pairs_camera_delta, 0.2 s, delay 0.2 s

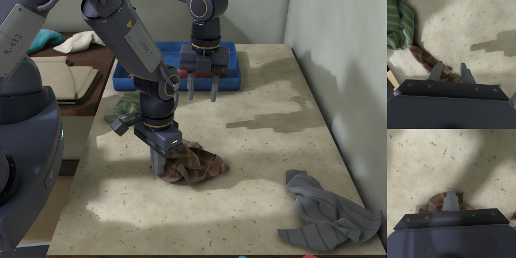R -79 89 892, -4 83 56, -66 -44 61, 0. L 22 -83 975, -4 84 55, 99 9 -5, 44. Base. Camera 611, 0 -81 -59

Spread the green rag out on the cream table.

R: position x=-1 y=+3 z=+1 rotation rx=-0.2 ry=+0.0 rz=+0.1 grip=+4 | L: position x=-4 y=+33 z=-13 rotation rx=-1.9 ry=+11.8 rz=+8.7
